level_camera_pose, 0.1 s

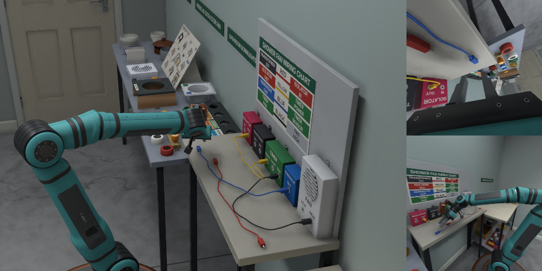R -15 949 1832, 9 67 73, -99 0 13, 32. Camera 1019, 0 46 89, 100 0 0
R496737708509567573401500513032

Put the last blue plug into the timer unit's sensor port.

R496737708509567574401499512032
